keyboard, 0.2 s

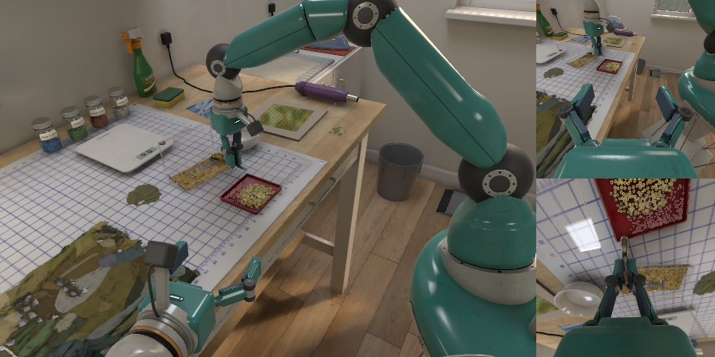R -102 488 733, -1 100 -1, -73 -2 -68, 6. L -81 384 343, 30 18 94, 95 0 -31, 96. Camera 527, -2 60 80, 100 4 0

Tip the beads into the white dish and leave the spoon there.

R> d1 r1 s6 i7 q1 j1 x6
